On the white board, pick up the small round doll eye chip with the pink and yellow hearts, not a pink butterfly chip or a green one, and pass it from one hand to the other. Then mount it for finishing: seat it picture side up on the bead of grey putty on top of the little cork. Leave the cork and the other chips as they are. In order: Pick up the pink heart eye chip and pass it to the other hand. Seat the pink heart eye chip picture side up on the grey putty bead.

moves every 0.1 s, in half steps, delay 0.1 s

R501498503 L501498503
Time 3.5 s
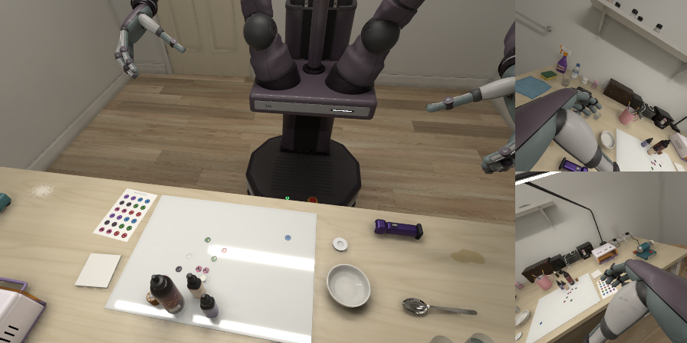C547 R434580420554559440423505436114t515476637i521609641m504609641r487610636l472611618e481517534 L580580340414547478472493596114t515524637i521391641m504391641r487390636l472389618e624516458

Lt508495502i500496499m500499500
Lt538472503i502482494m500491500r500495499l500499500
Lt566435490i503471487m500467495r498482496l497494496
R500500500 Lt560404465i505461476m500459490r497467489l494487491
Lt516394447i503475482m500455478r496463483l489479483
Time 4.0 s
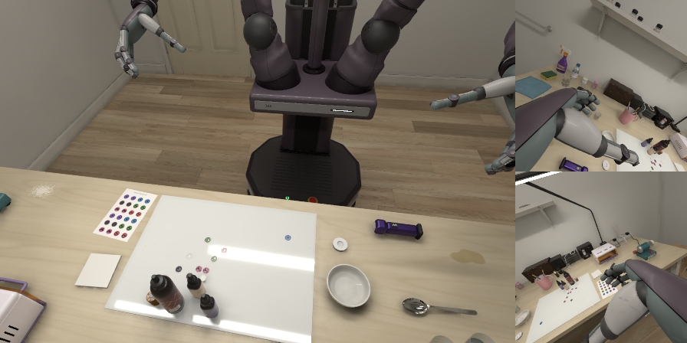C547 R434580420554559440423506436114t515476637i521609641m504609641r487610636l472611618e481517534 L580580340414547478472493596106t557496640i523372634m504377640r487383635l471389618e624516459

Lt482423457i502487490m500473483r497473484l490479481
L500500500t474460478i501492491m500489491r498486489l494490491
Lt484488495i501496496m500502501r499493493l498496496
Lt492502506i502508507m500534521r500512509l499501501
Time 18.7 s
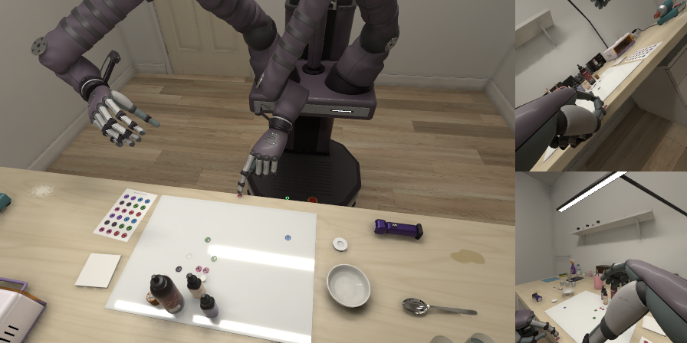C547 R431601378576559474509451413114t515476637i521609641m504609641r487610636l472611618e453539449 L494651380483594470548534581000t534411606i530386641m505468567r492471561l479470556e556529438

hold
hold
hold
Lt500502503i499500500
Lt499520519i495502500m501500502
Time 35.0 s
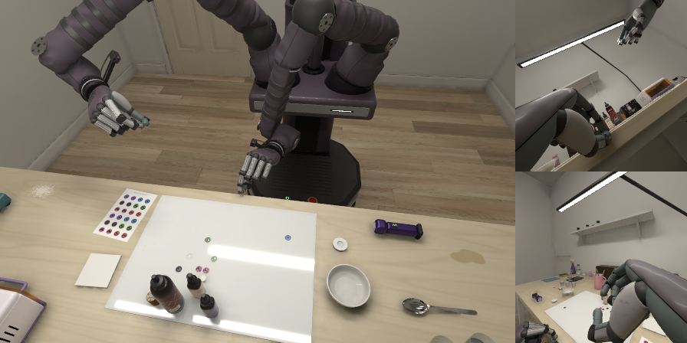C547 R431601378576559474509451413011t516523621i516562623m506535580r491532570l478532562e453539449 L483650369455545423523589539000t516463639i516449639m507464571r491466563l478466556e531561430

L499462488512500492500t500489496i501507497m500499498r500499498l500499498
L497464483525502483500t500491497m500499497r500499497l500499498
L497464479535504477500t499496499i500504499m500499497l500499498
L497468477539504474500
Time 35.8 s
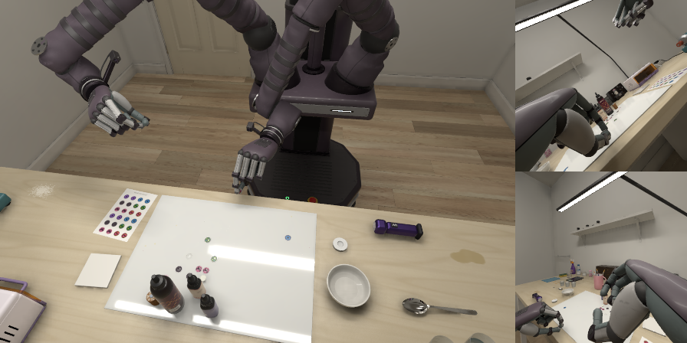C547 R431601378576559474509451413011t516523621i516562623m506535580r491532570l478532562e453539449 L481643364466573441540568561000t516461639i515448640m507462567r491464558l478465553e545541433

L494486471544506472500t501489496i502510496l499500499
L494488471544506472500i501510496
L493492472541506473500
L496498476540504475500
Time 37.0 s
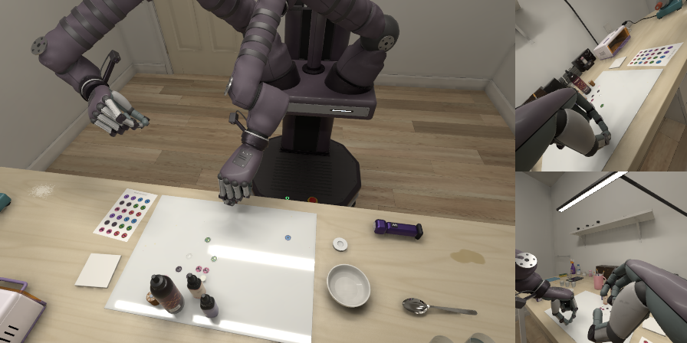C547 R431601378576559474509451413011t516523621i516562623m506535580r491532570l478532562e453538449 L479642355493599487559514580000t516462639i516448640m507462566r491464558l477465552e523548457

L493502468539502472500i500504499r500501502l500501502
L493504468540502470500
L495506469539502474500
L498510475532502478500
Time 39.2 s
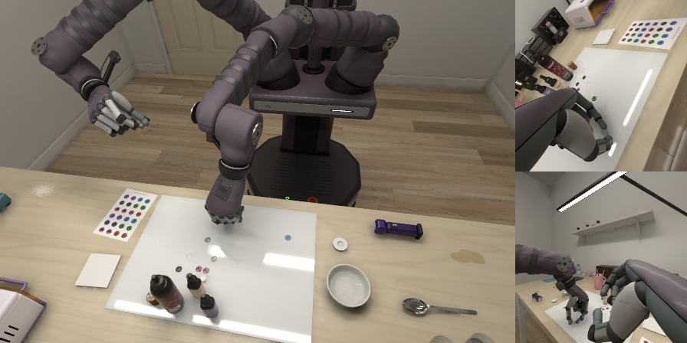C547 R431601378576559474509451413011t516523621i516562623m506535580r491532570l478532562e453538449 L478647348516597520560474576005t516473639i515441640m507464570r491466562l477467556e521571438

Lt500503500i500490501m499500506r501501505
Li499491501l500501502
Li499492502
Lr500500501
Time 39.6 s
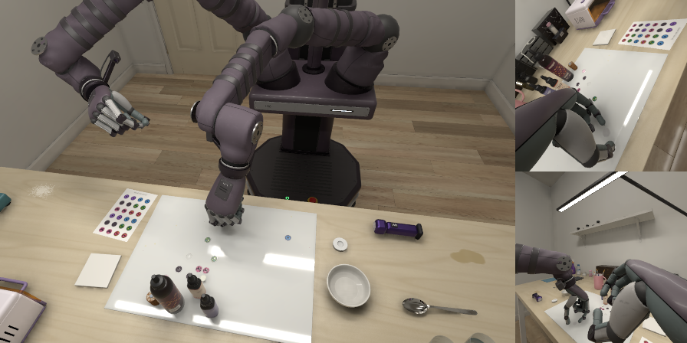C547 R431601378576559474509451413011t516523621i516562623m506535580r491532570l478532562e453538449 L477646348516597520560474576017t515480639i515432639m506465579r492468569l478468562e521571438

Lm500500501l500500501
L502500501i499494502
L502498501
L502494501i499494503
L503492503499500502500i499495502
L506490507492500507500i500496502
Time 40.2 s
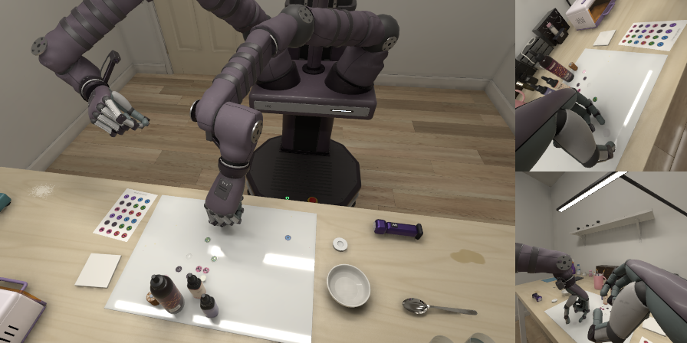C547 R431601378576559474509451413011t516523621i516562623m506535580r491532570l478532562e453538449 L477646348516597520560474576018t515481639i515430641m506465580r492468570l478468563e521571438

L508488510483500512500i500498501
L511482514473500521500i500501500e489446563
L513480515469500523500i500506499
L513482515473500521500i501508498
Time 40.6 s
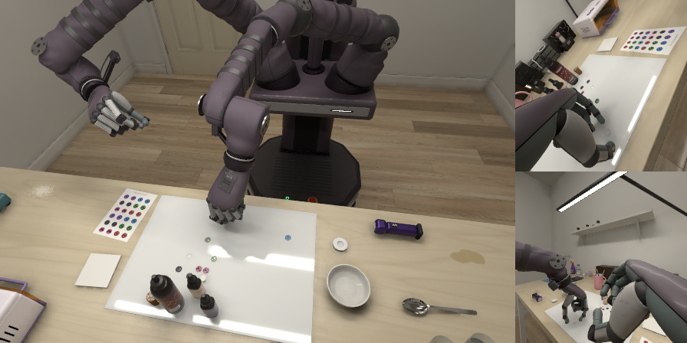C547 R431601378576559474509451413011t516523621i516562623m506535580r491532570l478532562e453538449 L478644349509599511561485578019t515481639i514428642m506465580r492468570l478468563e520566443

L512486512480498515500
Li500503499
hold
L504498502497500501500
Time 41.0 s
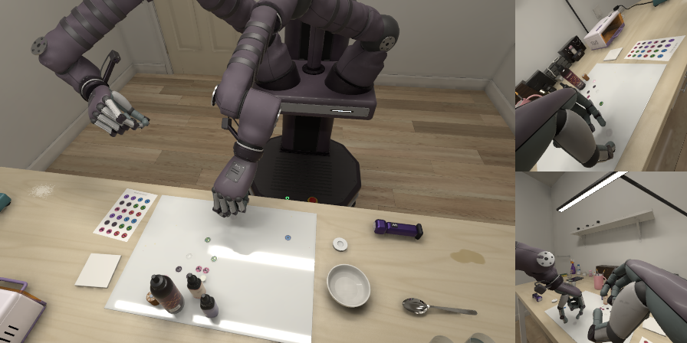C547 R431601378576559474509451413011t516523621i516562623m506535580r491532570l478532562e453539449 L479642350501600501562499579016t515481639i515435640m506465580r492468570l478468563e520558450

hold
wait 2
Li500499500
Lt499508502i499490502
Lt499523503i499475503
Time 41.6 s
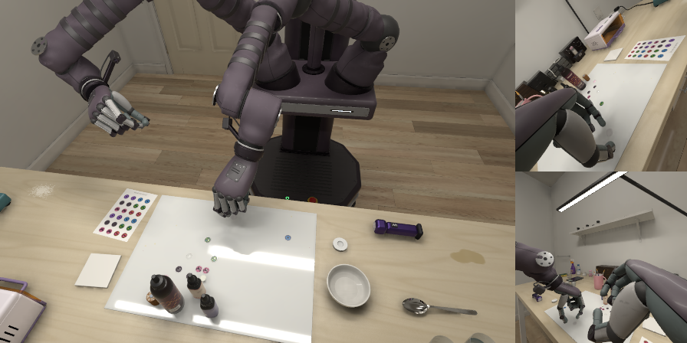C547 R431601378576559474509451413011t516523621i516562623m506535580r491532570l478532562e453539449 L479643350501600500562499579016t515481639i515435640m506465580r492468570l478468563e520558451

Lt500532501i500464501
Lt501532496i501467498
Lt501522495i501481497
hold
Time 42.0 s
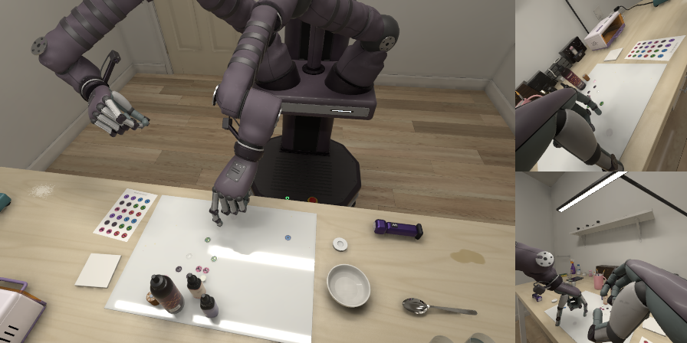C547 R431601378576559474509451413011t516523621i516562623m506535580r491532570l478532562e453539449 L479643350501600500562499579060t515509642i514403643m506465580r492468570l478468563e520558451

hold
hold
Lt499492502i500509500
L502498501t499482502i500512500
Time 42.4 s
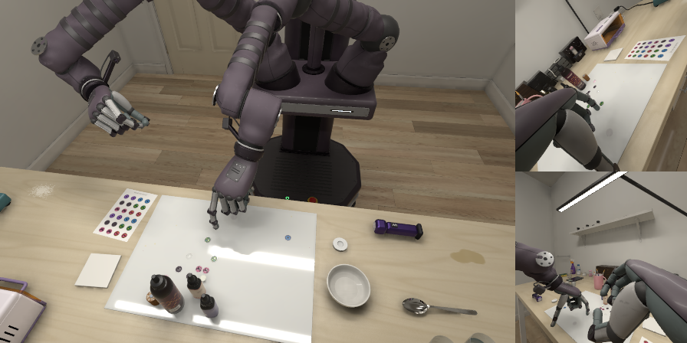C547 R431601378576559474509451413011t516523621i516562623m506535580r491532570l478532562e453539449 L479643350501600500562499579082t516525637i515391641m506465580r492468570l478468563e520558451

Lt500483502i500512500
Lt500487500i500512500
Lt500491498i500512500
Lt500489490i500512495
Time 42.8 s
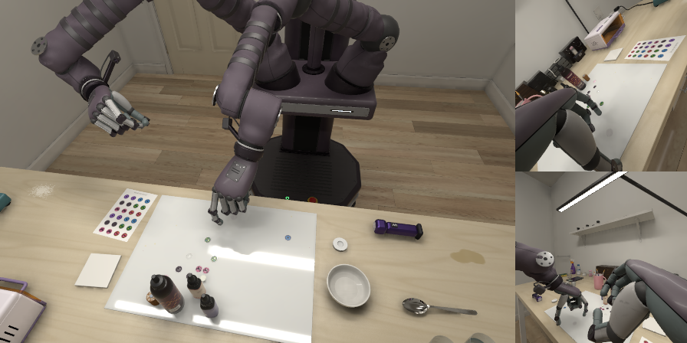C547 R431601378576559474509451413011t516523621i516562623m506535580r491532570l478532562e453539449 L479643350501600500562499579053t515504640i515408641m506465580r492468570l478468563e520558451

Lt500489486i500512488
Lt500491485i500512483
Lt500487491i500511488
Lt500488496i500511495
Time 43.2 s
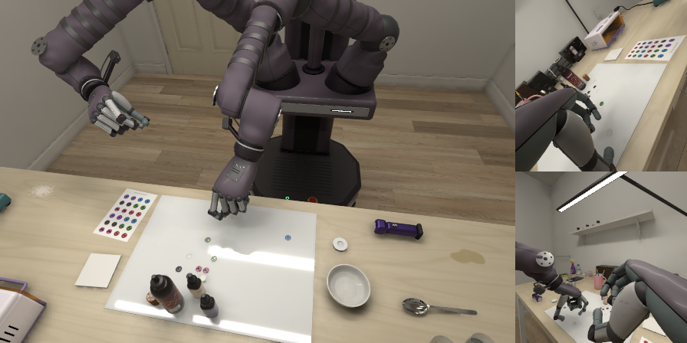C547 R431601378576559474509451413011t516523621i516562623m506535580r491532570l478532562e453539449 L479643350501600500562499579030t515490624i515426625m506465580r492468570l478468563e520558451

Lt501490499i501510499
Lt501492500i501511500
Lt501494500i501505500
Lt500499500i500501500
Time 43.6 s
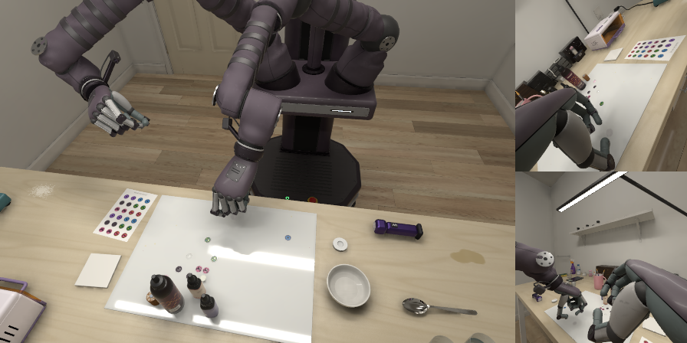C547 R431601378576559474509451413011t516523621i516562623m506535580r491532570l478532562e453539449 L479643350501600500562499579010t516477622i516439623m506465580r492468570l478468563e520558451

Lt499505499i500503498m500500499r500500499l500500499
Lt500500499i500503500m501500500r499500500l500500499
Lt500501500i500501500
Lt500496500i500503499m500500499r500500499l500500499
Lt500500501i500501499m499500500r501500500l500500501
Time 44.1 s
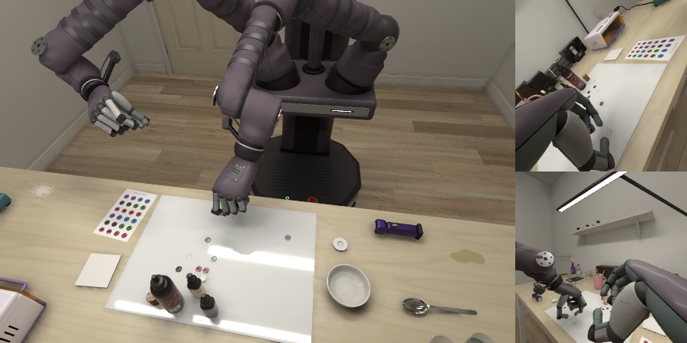C547 R431601378576559474509451413011t516523621i516562623m506535580r491532570l478532562e453539449 L479643350501600500562499579008t516476621i516442622m507465579r491468569l478468562e520558451

Lt500497500i500504499m499500499r500500499l499500500
L502498501t501500500i500500501m500500501r500500501l500500501
L502500501t500497499i500503499m500500499r500500499l500500499
L501502498t500499500i500499500m500500501r500500501l500500501
Li500499500
L501502498l500500501
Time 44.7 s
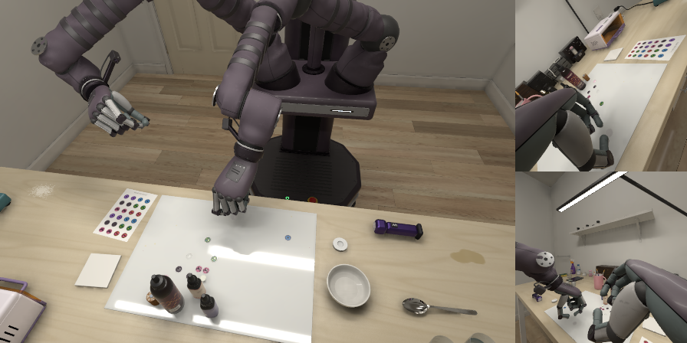C547 R431601378576559474509451413011t516523621i516562623m506535580r491532570l478532562e453539449 L479643350501600500562499579005t516474621i516443622m507465579r491468570l478468562e520558451

L501502498
L501502498
L502502496
L502502496
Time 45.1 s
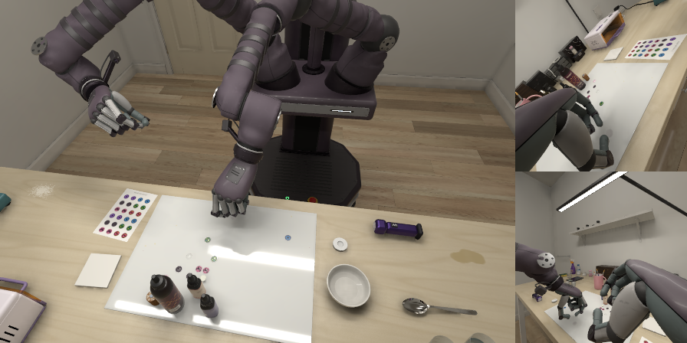C547 R431601378576559474509451413011t516523621i516562623m506535580r491532570l478532562e453539449 L478644349501600500562499579005t516474622i516442622m507465579r491468570l478468563e520558450

hold
L501502498
L501502498
L499502497
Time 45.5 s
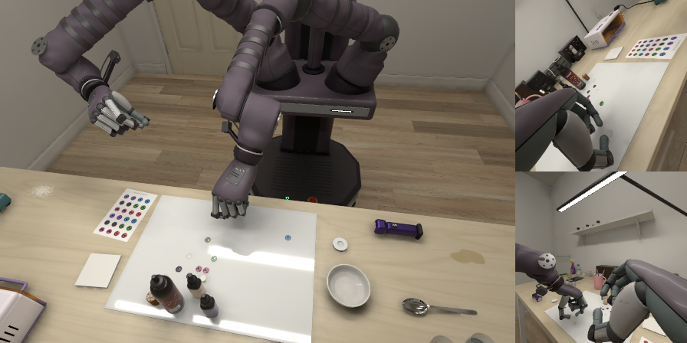C547 R431601378576559474509451413011t516523621i516562623m506535580r491532570l478532562e453539449 L478644349501600500562499579005t516474622i516442622m507465579r491468570l478468563e520559449

hold
L501502498
L501502498
L501502498
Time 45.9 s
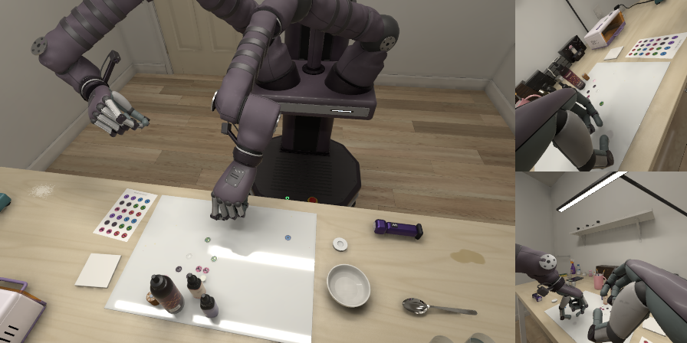C547 R431601378576559474509451413011t516523621i516562623m506535580r491532570l478532562e453539449 L478645348501600500562499579005t516474622i516442622m507465579r491468570l478468563e520560449

L501502498
L501502498
L501502498
L501502498
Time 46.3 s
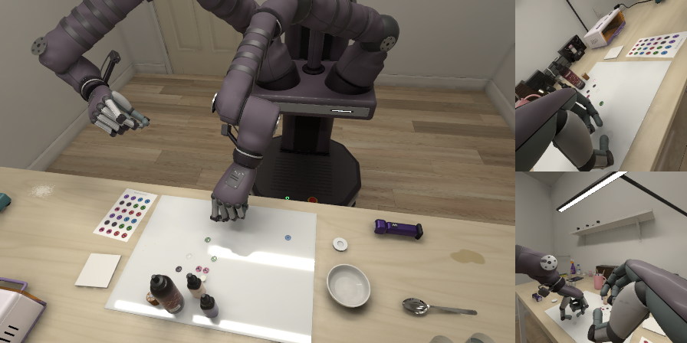C547 R431601378576559474509451413011t516523621i516562623m506535580r491532570l478532562e453539449 L478645348501600500562499579005t516474622i516442622m507465579r491468570l478468563e520560448

L501502498
L501502498
L501504498
L500506500
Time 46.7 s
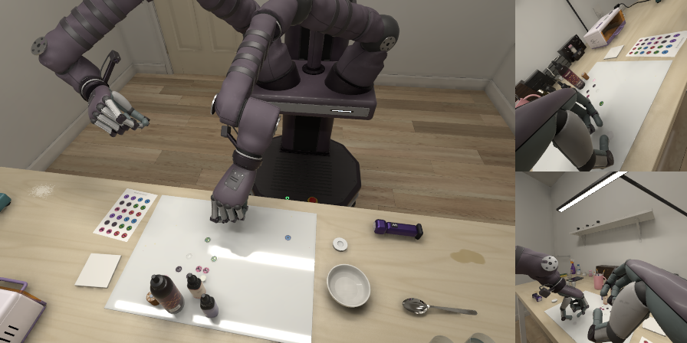C547 R431601378576559474509451413011t516523621i516562623m506535580r491532570l478532562e453539449 L478646347501600500562499579005t516474622i516442622m507465579r491468570l478468563e520561448

L502508501
L502510501
L504510502
L504510502
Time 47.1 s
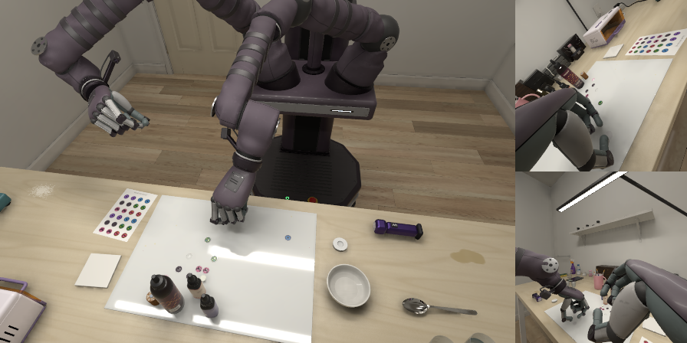C547 R431601378576559474509451413011t516523621i516562623m506535580r491532570l478532562e453539449 L478648347501600500562499579005t516474622i516442622m507465579r491468570l478468563e520562447

L502510501
L502508501
L502506501
L502504501
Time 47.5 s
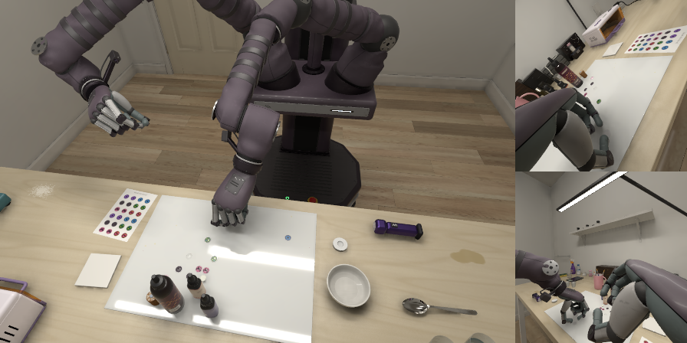C547 R431601378576559474509451413011t516523621i516562623m506535580r491532570l478532562e453539449 L478650347501600500562499579005t516474622i516442622m507465579r491468570l478468563e520562447

hold
hold
hold
L501502503
L501506503
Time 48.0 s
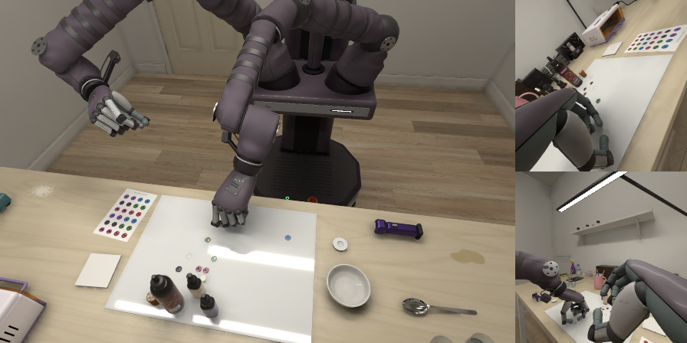C547 R431601378576559474509451413011t516523621i516562623m506535580r491532570l478532562e453539449 L478650347501600500562499579005t516474622i516442622m507465579r491468570l478468563e520563446

L501510503
L501510503
hold
L501504503
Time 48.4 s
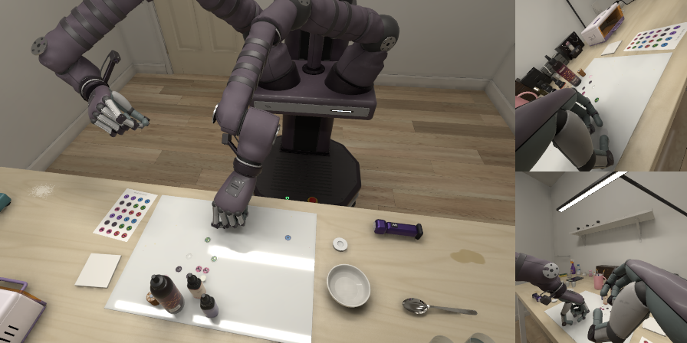C547 R431601378576559474509451413011t516523621i516562623m506535580r491532570l478532562e453539449 L478652347501600500562499579005t516474622i516442622m507465579r491468570l478468563e520563446

L504502502
hold
hold
hold
Lt501495500i500505500
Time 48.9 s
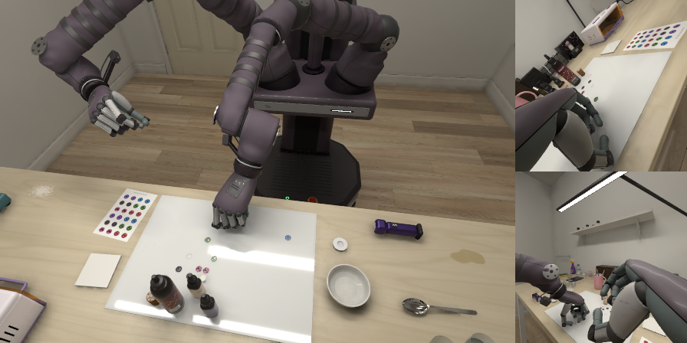C547 R431601378576559474509451413011t516523621i516562623m506535580r491532570l478532562e453539449 L478652347501600500562499579005t516474622i516442622m507465579r491468570l478468563e520563446

hold
hold
Li500505500
Lt499502499i500501499m500499500r500500499l500500499
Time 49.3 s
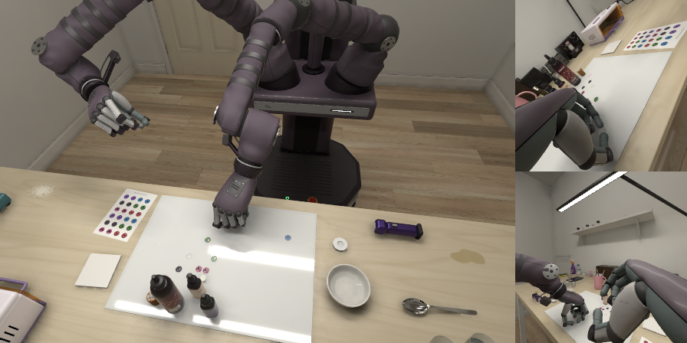C547 R431601378576559474509451413011t516523621i516562623m506535580r491532570l478532562e453539449 L478652347501600500562499579000t517470622i517445623m507466579r491468570l478468563e520563446

L501500503m500499499r500500498l500500498
Lt500500499i500502499m500499498r500500497l500500497
Lm500500498
hold
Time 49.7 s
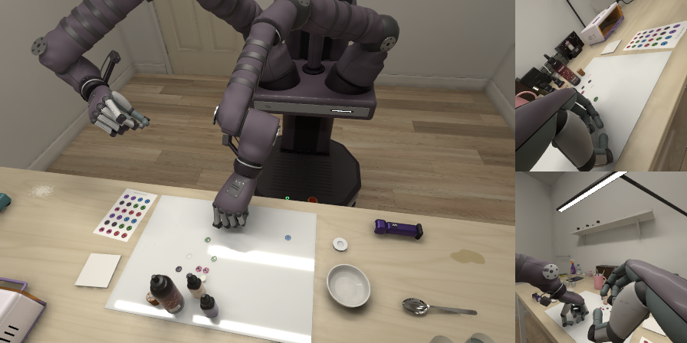C547 R431601378576559474509451413011t516523621i516562623m506535580r491532570l478532562e453539449 L478652347501600500562499579001t516471621i517447622m507465577r491468568l478468560e520563446

Lm500500499
hold
L502498501
hold
hold
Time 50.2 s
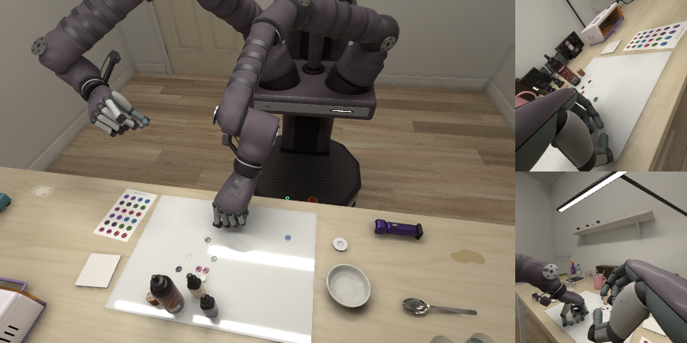C547 R431601378576559474509451413011t516523621i516562623m506535580r491532570l478532562e453539449 L478652347501600500562499579000t517471621i517447622m507465576r491468567l478468560e520563446

L502496501
L502494501
L502492501
L502492501
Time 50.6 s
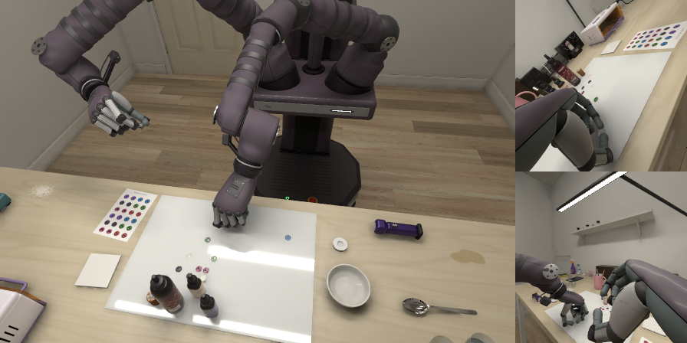C547 R431601378576559474509451413011t516523621i516562623m506535580r491532570l478532562e453539449 L478652347501600500562499579000t517471621i517447623m507465576r491468567l478468560e520563446

hold
hold
hold
R510498498498500499500 L502494501
R518500495496500498500 L502488501
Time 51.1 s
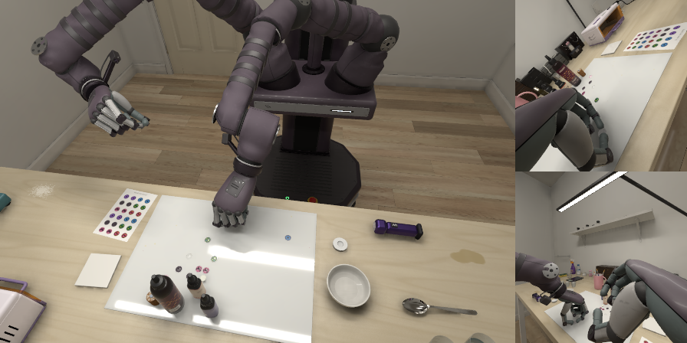C547 R431601378576559474509451413011t516523621i516562623m506535580r491532570l478532562e453539449 L478652347501600500562499579000t517471621i517447623m507465576r491468567l478468560e520563446

R532502488493500497500 L502480501
R543502483488500497500 L504472502502500501500
R549504479486500496500 L509460500511496510500
R555504477486502496500 L517448497522492519500e533468467
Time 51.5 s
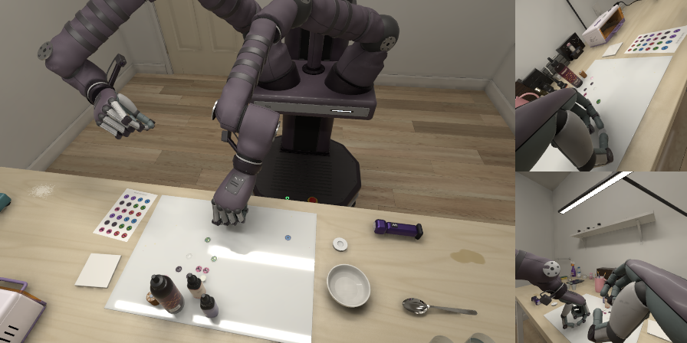C547 R436602376577557472508448415011t516523621i516562623m506535580r491532570l478532562e454538449 L478649347500600501562499579000t517471621i517447623m507465576r491468567l478468560e520562447

R555504477486502496500 L523440493531490528500e547462451
R555504477486502496500 L526434492536488532500
R555504477485500493500 L527436490538488533500
R555504477485500493500 L527438490538488533500
